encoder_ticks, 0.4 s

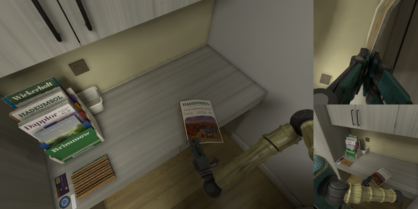R joints 52 47 64 120 130 -105 26, 576 -208 30, 98 -20 3, 2 -2 -100, 4. Torso joints 724. Base. Camera 340 66 909, 52 -20 -83, -46 -89 -7
2637,2581,2772,3412,3524,856,2341,4,724,0,0,2048

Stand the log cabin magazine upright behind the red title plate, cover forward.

2624,2571,2775,3391,3533,863,2362,0,724,0,0,2048
